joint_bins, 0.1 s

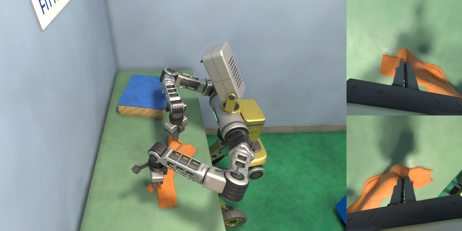R joints 109 6 -84 99 -70 94 -31, 326 53 900, 0 0 -100, -81 -58 0, 4. L joints 132 56 -122 100 -71 86 -142, 453 301 901, 11 0 -99, 2 -100 1, 4. Torso joints 228. Base. Camera 453 848 1794, -10 -73 -68, -99 13 1

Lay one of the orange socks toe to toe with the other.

126 125 126 133 125 124 135 12 128 136 126 137 123 126 130 13 128 128 128 128
